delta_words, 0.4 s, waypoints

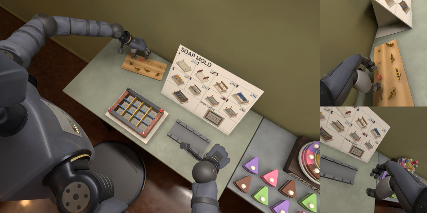R 205 855 131, -1 100 0, 75 1 66, 36, tips 15 21 125, 24 72 126, 6 72 126, -10 40 66, -21 39 59. L -105 1005 717, -1 100 0, -100 -1 -5, 39, tips 15 -19 124, 24 -74 126, 6 -74 125, -10 -40 66, -22 -39 60. Base. Camera 1054, 1 93 38, 100 -1 0

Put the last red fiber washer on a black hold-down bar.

R right 0t500500500i500500500m500500500r500500500l500500499 L right 1 down 3 near 1 tipaway 0 close 5t500495500i500506500m500504501r500500500l500500500 B500500500
